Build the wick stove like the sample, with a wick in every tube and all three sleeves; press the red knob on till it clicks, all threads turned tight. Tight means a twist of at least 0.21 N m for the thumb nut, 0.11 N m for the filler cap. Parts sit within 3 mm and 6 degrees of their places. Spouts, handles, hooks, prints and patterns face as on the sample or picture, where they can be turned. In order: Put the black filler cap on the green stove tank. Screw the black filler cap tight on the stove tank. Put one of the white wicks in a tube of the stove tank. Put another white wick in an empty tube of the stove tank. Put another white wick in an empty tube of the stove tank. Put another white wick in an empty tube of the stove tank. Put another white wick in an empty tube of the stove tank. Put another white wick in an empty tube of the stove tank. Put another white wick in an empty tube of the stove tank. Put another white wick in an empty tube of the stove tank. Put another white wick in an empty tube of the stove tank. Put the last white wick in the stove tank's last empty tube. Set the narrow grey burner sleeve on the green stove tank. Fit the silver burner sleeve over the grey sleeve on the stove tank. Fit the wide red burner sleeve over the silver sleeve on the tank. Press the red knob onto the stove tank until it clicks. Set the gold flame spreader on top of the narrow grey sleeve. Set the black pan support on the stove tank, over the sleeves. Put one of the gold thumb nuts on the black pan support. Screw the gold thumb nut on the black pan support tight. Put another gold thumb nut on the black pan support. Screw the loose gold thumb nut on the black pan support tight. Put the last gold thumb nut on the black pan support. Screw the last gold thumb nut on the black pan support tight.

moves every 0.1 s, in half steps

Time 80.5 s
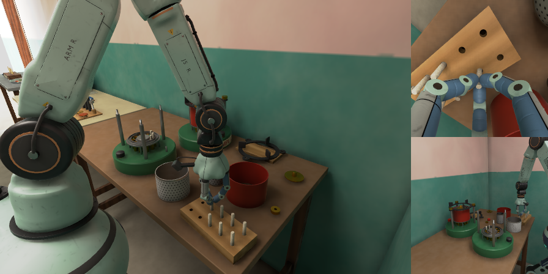C526 R505608377500600500543500590003t500490646i507504646m491505646e462469375

R498448504
R490428516502502500500
R483424534
R469438561500502500500
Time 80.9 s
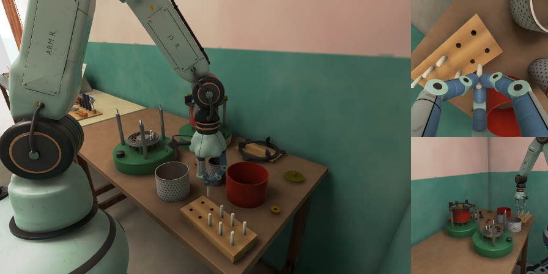C526 R502592382501600500544499590003t500490646i507504646m491505646e449463372

R455460581
R450468591500502500500
R450472591
R448472593502504502500
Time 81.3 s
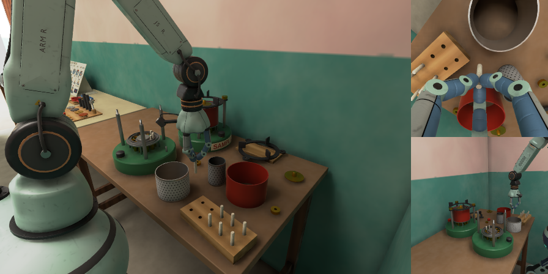C526 R491585402501600500545500589003t500490646i507504646m491505646e438460373

R445472589
R441470587502502502500
R435470587500502502500
R433472583502502502500
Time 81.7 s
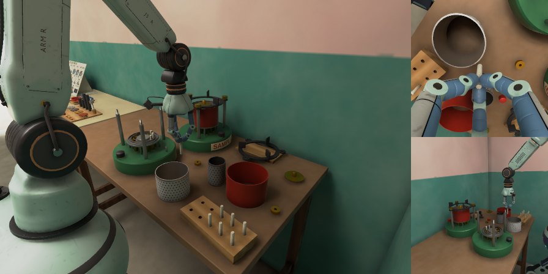C526 R478579421501600499547500588003t500490646i507504646m491505646e433459372

R429472579502502502500
R425472575502504502500
R421472573
R421472571502502502500
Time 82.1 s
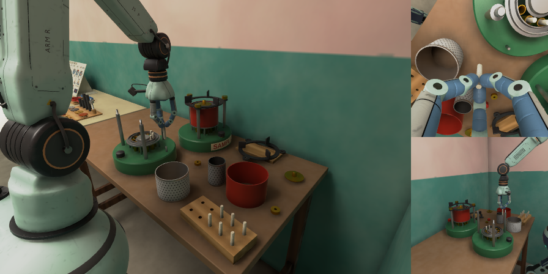C526 R464573435501600500549500587003t500490646i507504646m491505646e430459372

R419472569502502502500
R417480567500502502500
R421494563500502502500
R437528553
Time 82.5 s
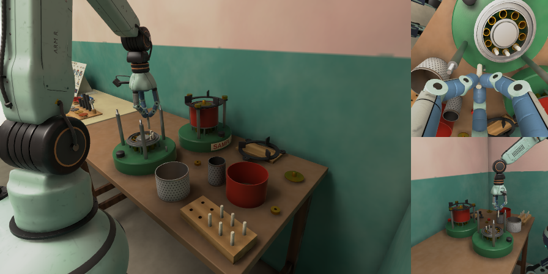C526 R445569450501600500550499586003t500490646i507504646m491505646e430460377

R455558537502502502500
R476566518
R492556506
R500532500
